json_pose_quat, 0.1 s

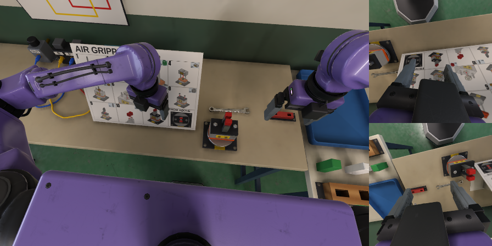R 348 -246 248, 0 1 -100, 3 100 1, 94. L 367 131 174, 0 0 -100, 30 95 0, 70. Base. Head 6 66. Camera 109 5 678, 41 4 -91, 10 -99 0
{"right": {"position": [0.348, -0.246, 0.248], "rotation": [0.002, 0.013, 1.000, 0.006], "gripper": 0.094}, "left": {"position": [0.367, 0.131, 0.174], "rotation": [0.001, -0.152, -0.988, -0.001], "gripper": 0.070}, "base": [0.000, 0.000, 0.000], "head": [0.102, 1.150]}

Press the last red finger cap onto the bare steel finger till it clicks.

{"right": {"position": [0.348, -0.259, 0.252], "rotation": [0.000, 0.011, 1.000, 0.000]}, "left": {"position": [0.368, 0.131, 0.173]}}
